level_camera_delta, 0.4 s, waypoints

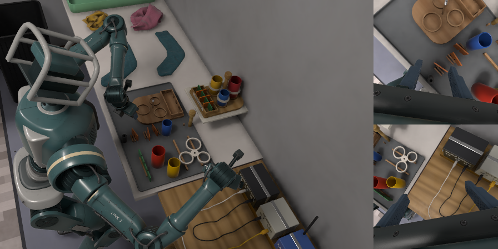R 249 1090 650, 19 86 47, 92 1 -40, 110. L -106 1215 1015, 21 91 36, 85 1 -53, 52. Base. Camera 1369, 9 78 62, 99 -11 0

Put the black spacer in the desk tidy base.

R500500500 L480582461492500504491 B500500500
